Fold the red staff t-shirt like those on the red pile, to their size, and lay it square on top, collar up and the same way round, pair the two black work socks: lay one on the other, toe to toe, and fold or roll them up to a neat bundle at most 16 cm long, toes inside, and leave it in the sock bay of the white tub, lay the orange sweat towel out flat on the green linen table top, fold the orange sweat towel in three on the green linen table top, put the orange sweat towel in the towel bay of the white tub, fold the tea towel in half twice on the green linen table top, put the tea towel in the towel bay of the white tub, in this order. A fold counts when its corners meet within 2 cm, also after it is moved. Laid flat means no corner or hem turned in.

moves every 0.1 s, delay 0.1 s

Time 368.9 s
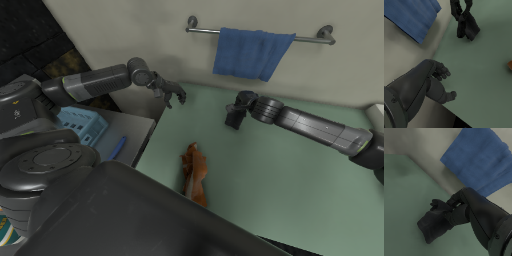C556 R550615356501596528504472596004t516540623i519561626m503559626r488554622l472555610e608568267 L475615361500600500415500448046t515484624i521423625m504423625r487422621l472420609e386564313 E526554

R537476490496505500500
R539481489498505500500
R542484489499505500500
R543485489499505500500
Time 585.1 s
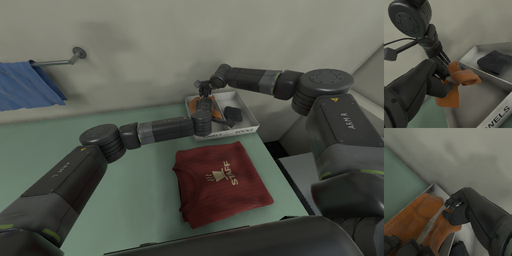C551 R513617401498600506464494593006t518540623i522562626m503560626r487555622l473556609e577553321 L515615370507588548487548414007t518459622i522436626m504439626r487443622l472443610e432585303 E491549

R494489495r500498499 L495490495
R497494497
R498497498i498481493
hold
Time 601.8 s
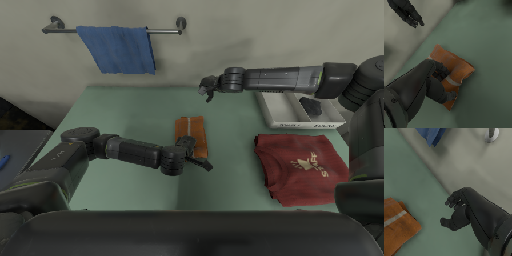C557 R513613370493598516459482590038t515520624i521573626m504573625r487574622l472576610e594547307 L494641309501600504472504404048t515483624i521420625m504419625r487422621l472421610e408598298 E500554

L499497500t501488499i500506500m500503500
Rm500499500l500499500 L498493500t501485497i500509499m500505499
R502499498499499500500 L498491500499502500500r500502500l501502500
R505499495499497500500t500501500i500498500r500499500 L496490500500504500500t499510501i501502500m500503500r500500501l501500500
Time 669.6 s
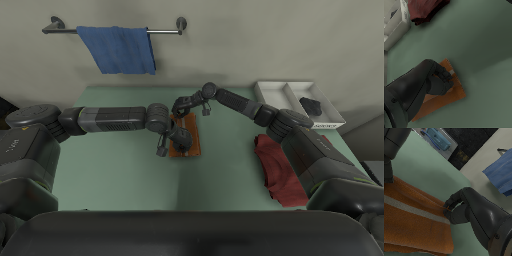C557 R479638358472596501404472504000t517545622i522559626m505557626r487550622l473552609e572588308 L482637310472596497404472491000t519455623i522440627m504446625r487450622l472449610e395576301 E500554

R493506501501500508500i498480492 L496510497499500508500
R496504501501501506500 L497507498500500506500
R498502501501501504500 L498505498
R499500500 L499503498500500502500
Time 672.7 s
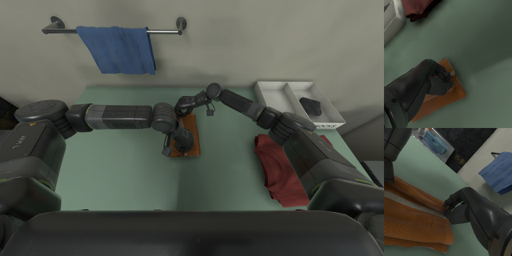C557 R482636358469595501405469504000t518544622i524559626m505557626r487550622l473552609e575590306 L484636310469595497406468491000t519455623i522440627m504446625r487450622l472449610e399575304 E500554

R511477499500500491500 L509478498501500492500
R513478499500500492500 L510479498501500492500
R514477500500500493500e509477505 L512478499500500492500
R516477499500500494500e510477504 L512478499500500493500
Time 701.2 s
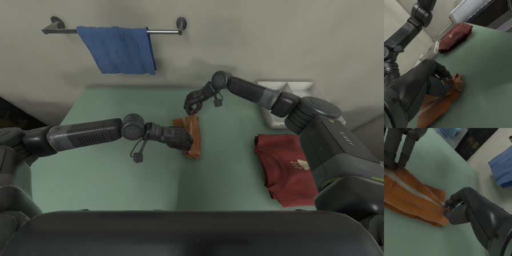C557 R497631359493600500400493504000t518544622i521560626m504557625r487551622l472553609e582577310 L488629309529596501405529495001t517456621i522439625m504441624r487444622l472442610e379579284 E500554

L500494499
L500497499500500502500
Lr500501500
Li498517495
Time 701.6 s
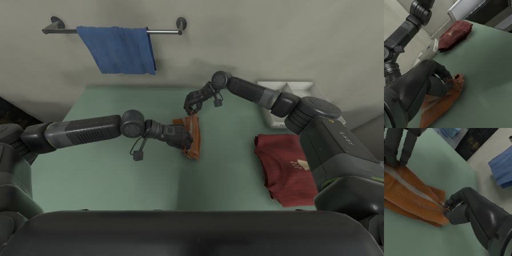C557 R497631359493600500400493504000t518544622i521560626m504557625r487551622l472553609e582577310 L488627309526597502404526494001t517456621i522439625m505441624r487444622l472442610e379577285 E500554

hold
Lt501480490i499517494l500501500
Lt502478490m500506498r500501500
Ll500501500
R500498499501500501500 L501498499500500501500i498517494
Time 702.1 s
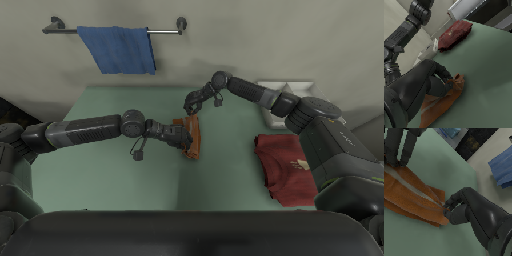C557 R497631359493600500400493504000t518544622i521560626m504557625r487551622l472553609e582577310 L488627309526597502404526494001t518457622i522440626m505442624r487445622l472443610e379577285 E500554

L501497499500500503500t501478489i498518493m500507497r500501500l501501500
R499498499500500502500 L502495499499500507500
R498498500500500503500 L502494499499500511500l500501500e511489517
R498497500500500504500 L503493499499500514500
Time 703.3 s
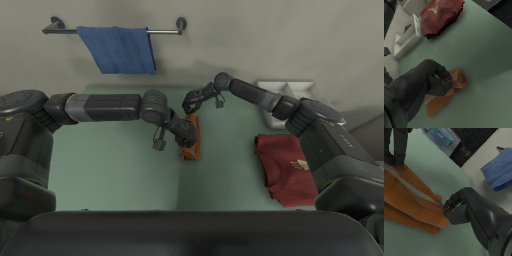C557 R494629359481598501402481504000t518544622i521560626m504557625r487551622l472553609e583579308 L488621309480598499402480493001t517457623i522440626m504443625r487447622l472446610e395566304 E500554

L501496499500500507500t502476488
hold
L500499499500500501500
hold
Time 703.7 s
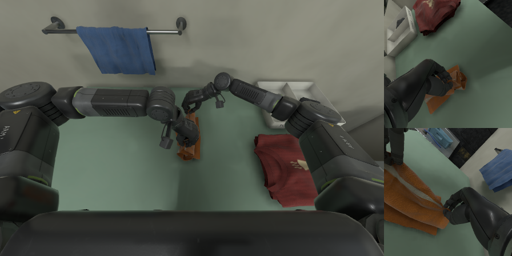C557 R493628359479598501402479504000t518544622i521560626m504557625r487551622l472553609e583580308 L488620309472596498404472493001t516457623i520440626m504443624r487447622l472446610e400564307 E500554

hold
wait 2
R500495499 L500495499
R500490498 L501490498500499499500
R501481497500500498500 L502481498501499497500
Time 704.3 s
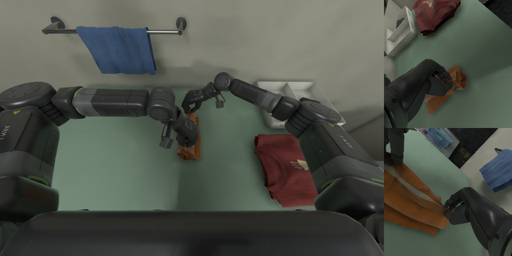C557 R493628359479598501402479504000t518544622i521560626m504557625r487551622l472553609e583580308 L488620309473596498404472493001t516457623i520440626m504443624r487447622l472446610e401564307 E500554

R502474496500500497500 L503473497501499495500
R502468495500500496500 L503467497501499494500
R503465495500500495500 L504464497500499494500e494484498
R503463495500500495500 L505463497500499494500e497483499
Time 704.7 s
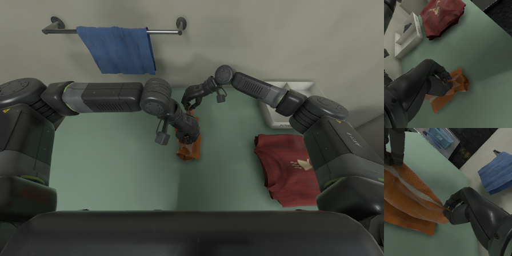C557 R494620358482598501402482504000t518544622i521560626m504557625r487551622l472553609e585575309 L489611309478598498403478491001t516457623i520440626m504443624r487447622l472446610e399560307 E500554

R504463496500500495500 L506463497500500494500i500519493e497483499
R505464496499500496500 L506463496500500495500
R505463496499500497500 L507463497501500496500
R506462496500500497500e502476502 L508462496501499496500r500501500
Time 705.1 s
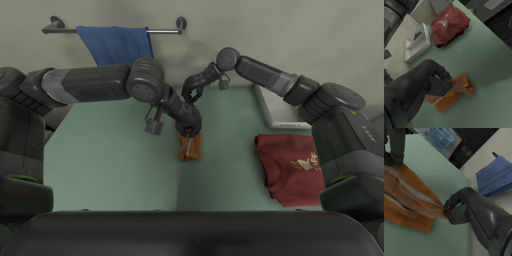C557 R496606356489599501401489504000t518544622i521560626m504557625r487551622l472553609e586566310 L492597308486599499401486491001t516457623i520440626m504443625r487447622l472446610e397554306 E500554

R506461497500500497500e501475502 L508462497500500496500
R506461497500500497500e501476501 L508461497500500497500
R506462497e500479501 L509461497500500497500
R507462497500500498500 L510461497500500497500
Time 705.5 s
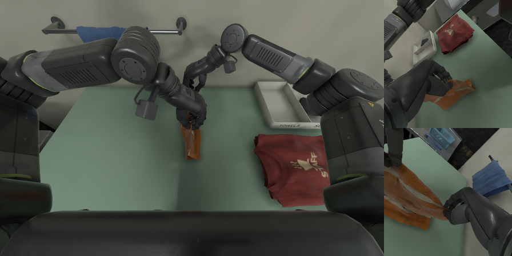C557 R498593356492600501400492504000t518544622i521560626m504557625r487551622l472553609e587557311 L494585307490600499401490490001t516457623i520440626m504443625r487448622l472446610e399547307 E500554

R509462497500500497500 L510462497500500497500
R509463496500500497500 L511463497500500497500
R510464497500500497500t501521489 L512464497501500497500
R511466497 L513467497501500496500
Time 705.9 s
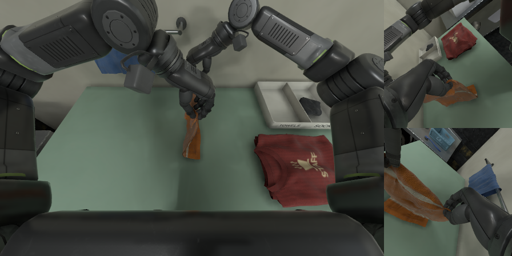C557 R501579355495600501400495504000t518544622i521560626m504557625r487551622l472553609e587549311 L498570306494600499401494490001t516457623i520440626m504443625r487448622l472446610e403540308 E500554

R512468497500500498500 L514469497
R514470498500500498500e503482496 L516471497500500497500
R516473498 L518472497
R521474497 L523475497500500498500e521481503
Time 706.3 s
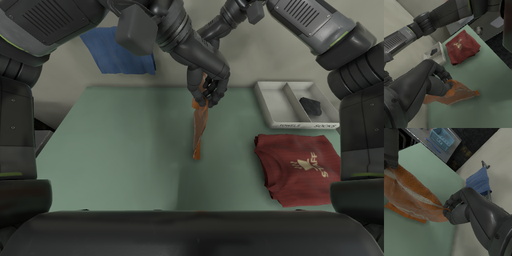C557 R506565354499600501400499504000t518544622i521560626m504557625r487551622l472553609e587542310 L504556306499600500400499490001t516457623i520440626m504443625r487448622l472446610e408534309 E500554

R526475497500500499500 L528476497
R531477498 L532478498
R533481498 L534481498
R534488498 L535487498
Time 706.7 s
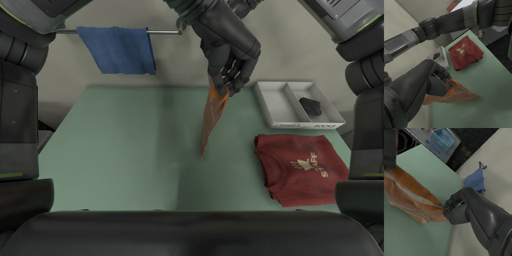C557 R515556353500600501400500504000t518544622i521560626m504557625r487551622l472553609e591538307 L515547305500600500400500491001t516457623i520440626m504443625r487448622l472446610e418527311 E500554

R533493498 L534493498
R533496498e517501489 L534497498
R533497498e517500488 L534497498
R534498498e516501489 L535497498
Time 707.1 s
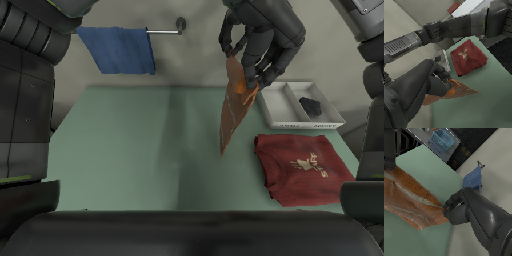C557 R527553353499600501400499504000t518544622i521560626m504557625r487551622l472553609e598539303 L526544305500600500400500491001t516457623i520440626m504443625r487448622l472446610e431523312 E500554

R534498498e515504489 L535498498
R533497498e514502489 L533498498
R530499498e512502490 L530499498e528491494
R523498499e509501492 L522499498e519487492
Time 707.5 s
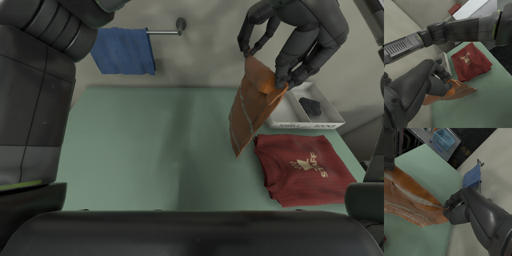C557 R542552353499600501400499504000t518544622i521560626m504557625r487551622l472553609e604540299 L542544305500600499400500491001t516457623i520440626m504443625r487448622l472446610e444520312 E500554

R514499499 L514499499e512488493
R505498499 L506498499
R500499499
hold
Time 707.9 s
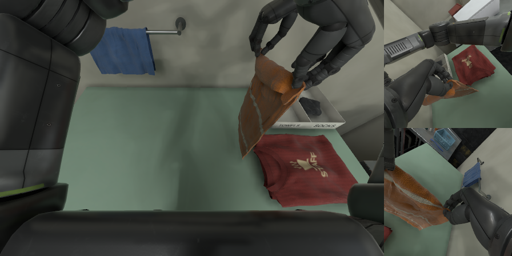C557 R549552353499600501400499504000t518544622i521560626m504557625r487551622l472553609e606540296 L548543305500600500400500490001t516457623i520440626m504443625r487448622l472446610e449516309 E500554

R499499499
hold
hold
hold
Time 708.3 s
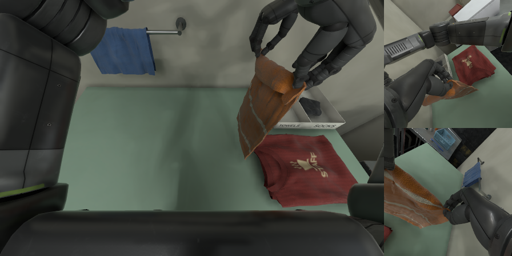C557 R549552353500600501400500504000t518544622i521560626m504557625r487551622l472553609e606540296 L549543305500600500400500490001t516457623i520440626m504443625r487448622l472446610e449516309 E500554

R497498498 L497499498
hold
L497498499
R498498499
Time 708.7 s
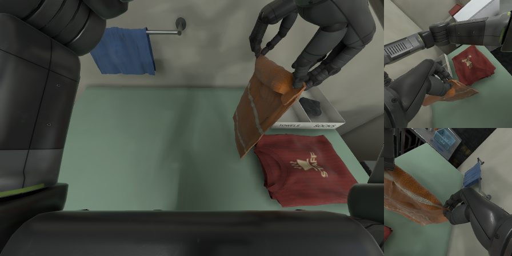C557 R549552353500600501400500504000t518544622i521560626m504557625r487551622l472553609e606540296 L548543304500600500400500490001t516457623i520440626m504443625r487448622l472446610e449516309 E500554

hold
hold
hold
hold
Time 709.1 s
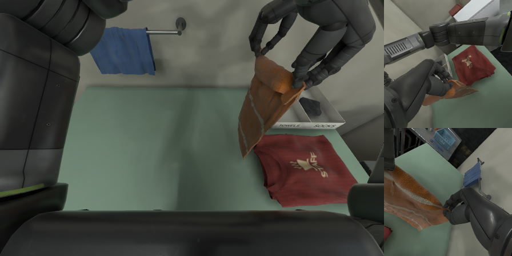C557 R549552353500600501400500504000t518544622i521560626m504557625r487551622l472553609e606539296 L548543305500600500400500490001t516457623i520440626m504443625r487448622l472446610e449516309 E500554

hold
hold
hold
hold
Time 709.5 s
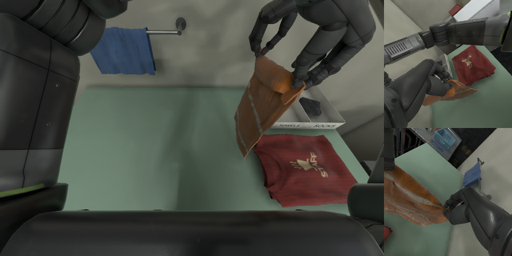C557 R549552353500600501400500504000t518544622i521560626m504557625r487551622l472553609e606539296 L548543305500600500400500490001t516457623i520440626m504443625r487448622l472446610e449516309 E500554

hold
hold
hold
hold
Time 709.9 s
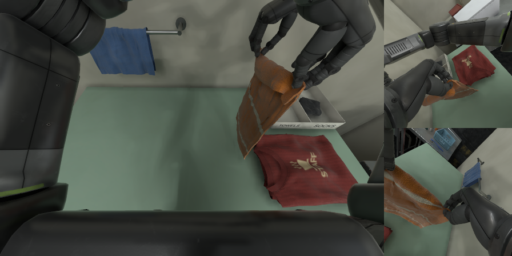C557 R549552353500600501400500504000t518544622i521560626m504557625r487551622l472553609e606539296 L548543305500600500400500490001t516457623i520440626m504443625r487448622l472446610e449516309 E500554

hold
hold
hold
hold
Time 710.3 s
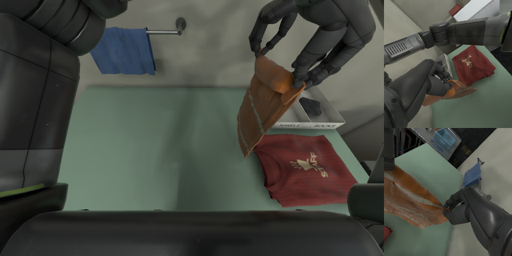C557 R549552353500600501400500504000t518544622i521560626m504557625r487551622l472553609e606539296 L548543305500600500400500490001t516457623i520440626m504443625r487448622l472446610e449516309 E500554

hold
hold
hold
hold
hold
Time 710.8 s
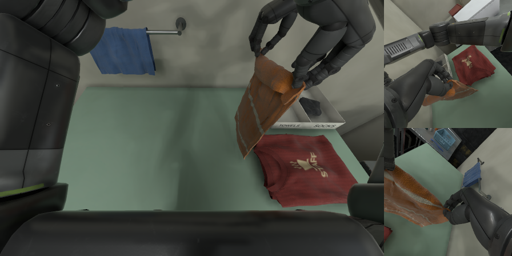C557 R549552353500600501400500504000t518544622i521560626m504557625r487551622l472553609e606539296 L548543305500600500400500490001t516457623i520440626m504443625r487448622l472446610e449516309 E500554

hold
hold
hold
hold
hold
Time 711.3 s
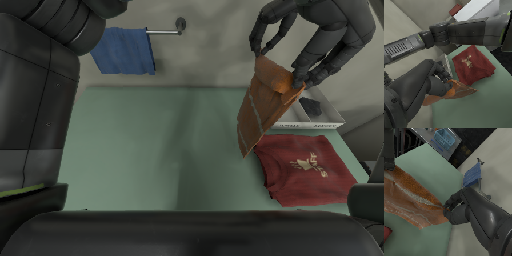C557 R549552353500600501400500504000t518544622i521560626m504557625r487551622l472553609e606539296 L548543305500600500400500490001t516457623i520440626m504443625r487448622l472446610e449516309 E500554

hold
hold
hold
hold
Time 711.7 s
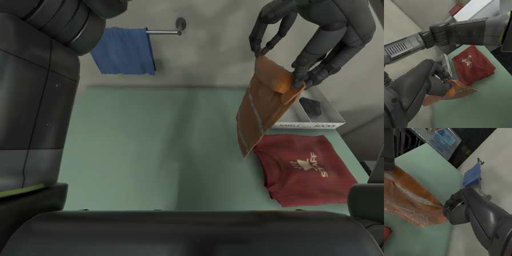C557 R549552353500600501400500504000t518544622i521560626m504557625r487551622l472553609e606539296 L548543305500600500400500490001t516457623i520440626m504443625r487448622l472446610e449516309 E500554

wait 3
R497502499 L497502498e498498499
R495505499 L494506498e494495498
R490509499 L487510499500500501500e487494498
R484510499500500501500 L481511499e482497500
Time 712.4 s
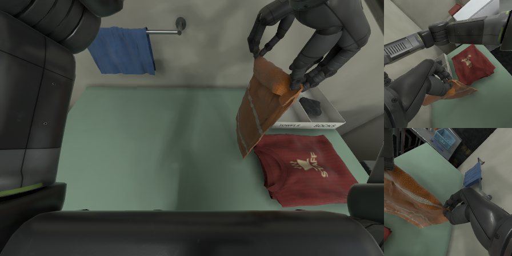C557 R548553353500600501400500504000t518544622i521560626m504557625r487551622l472553609e606540296 L547545304500600500400500490001t516457623i520440626m504443625r487448622l472446610e447515309 E500554

R476510499500500502500 L473510499500500502500
R471508499500500503500 L468508500500500502500
R469506499500500503500 L465507500500500503500
R469506499500500503500 L465507500500500503500
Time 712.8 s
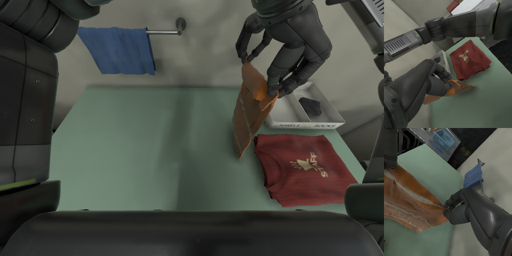C557 R540557353498600501400497504000t518544622i521560626m504557625r487551622l472553609e605542298 L539549305498600500400498490001t516457623i520440626m504443625r487448622l472446610e439515309 E500554

R470507500501500503500 L468509499500500504500
R472509500501500503500 L471511500500500504500
R475512500500500504500e494507506 L473514500499500504500
R476514499500500504500e495508505 L473517500499500504500
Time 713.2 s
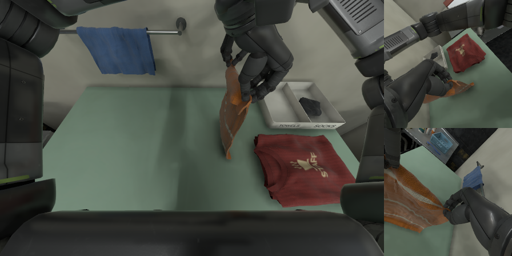C557 R528561353493600501400493504000t518544622i521560626m504557625r487551622l472553609e601544301 L525553305493600500401493490001t516457623i520440626m504443625r487448622l472446610e429518310 E500554

R477516499500500503500e495510505 L473519500
R476517499501500503500e494509505 L474519500500500503500
R477521500500500504500t501521490 L474522499500500504500
R477521500501500504500 L475523499500500504500
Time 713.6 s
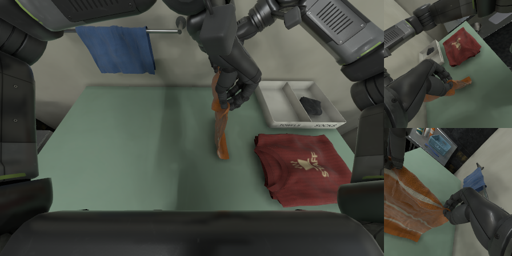C557 R519568353489599501401489504000t518544622i521560626m504557625r487551622l472553609e599548303 L515560305489599499401489490001t516457623i520440626m504443625r487448622l472446610e421522310 E500554

R479523500500500503500 L476525499500500504500
R479522500500500503500 L477525500500500503500
R479523500500500504500 L476525500500500504500m501507497
R479523500501500504500 L476526500499500504500
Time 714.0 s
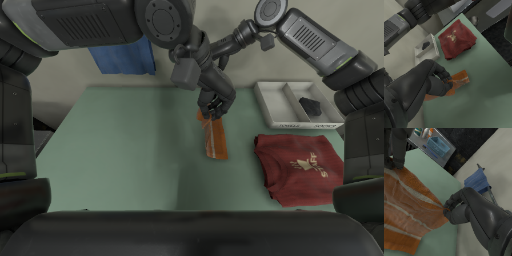C557 R511577354484599501401484504000t518544622i521560626m504557625r487551622l472553609e597553305 L506571305484599499402484490001t516457623i520440626m504443625r487448622l472446610e413527309 E500554

R479524499501500504500 L476526500499500504500
R479523499501500503500e493511504 L477526500500500503500
R479523500500500503500 L477525500500500503500
R478522500500500504500 L477524500500500504500
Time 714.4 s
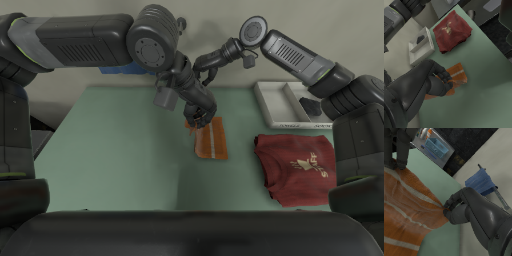C557 R504585354480598501402480504000t518544622i521560626m504557625r487551622l472553609e594559307 L498580306480598498402480491001t516457623i520440626m504443625r487448622l472446610e406533308 E500554

R478521500500500504500 L476523500500500504500
R479520500501500504500 L476523500500500504500
R478520500501500504500 L475523500500500504500
R478521500500501504500 L476522500500500504500
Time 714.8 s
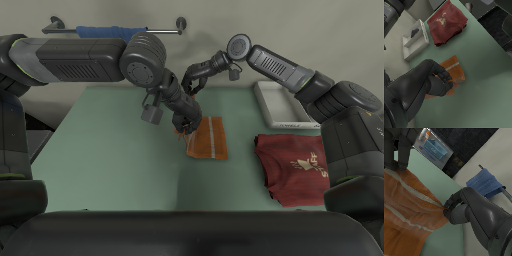C557 R494595354475597502403475503000t518545622i521560626m504557625r487551622l472553609e590564308 L488590306475597498404475491001t516457623i520440626m504443625r487448622l472446610e400538306 E500554

R478520500500501504500 L476522501500500505500
R478519501501500504500 L476522501499500505500l500501500e484507491
R478520500501500505500 L476523500499500505500
R478519500500500505500 L476522500500500504500
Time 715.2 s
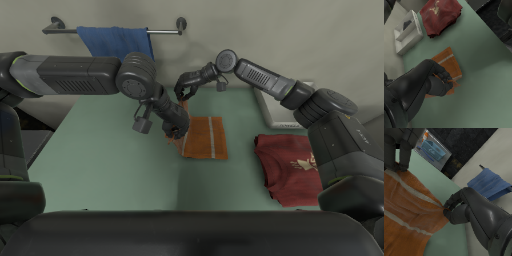C557 R485603355470595502405469504000t518545622i521560626m504557625r487551622l472553609e585571310 L478600307469595497405469491001t516457623i520440626m504443625r487448622l472446610e394543303 E500554

R478520500500500505500 L476523500500500504500
R478519501501500504500 L476522501500500504500
R478519501501500504500 L476522500500500505500
R477519500501500504500e483514502 L476521500500500505500
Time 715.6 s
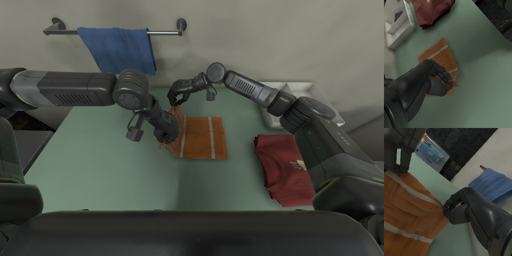C557 R477611356464593502407464504000t518545622i521560626m504557625r487551622l472553609e579578310 L469609307464593496407464491001t516458623i520441626m504443625r487448622l472446610e388547299 E500554

R477518500500500505500 L476521500500500504500
R478517500500500505500 L476521500500500504500
R477517499500500505500 L476521500500500504500
R477517500501501504500 L475520500500500505500
